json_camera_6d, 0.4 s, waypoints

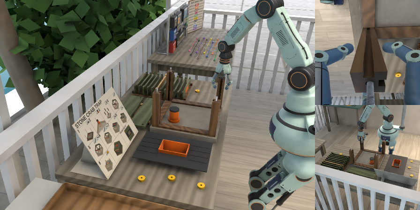R 395 -119 1858, -2 88 47, -68 -36 65, 59, tips 0 -37 146, 35 20 147, -30 18 146. Base. Camera 951, 3 -88 -47
{"arm": {"position": [0.395, -0.119, 1.858], "rotation": [-0.737, 0.308, -0.602, -0.676, -0.356, 0.646], "gripper": 0.059, "thumb": [0.000, -0.037, 0.146], "index": [0.035, 0.020, 0.147], "middle": [-0.030, 0.018, 0.146]}, "base": [0.000, 0.000, 0.000]}

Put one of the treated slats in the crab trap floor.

{"arm": {"position": [0.395, -0.126, 1.854], "rotation": [-0.737, 0.308, -0.602, -0.676, -0.356, 0.645], "gripper": 0.062, "thumb": [0.000, -0.039, 0.146], "index": [0.034, 0.020, 0.147], "middle": [-0.033, 0.019, 0.146]}, "base": [0.001, 0.000, 0.000]}
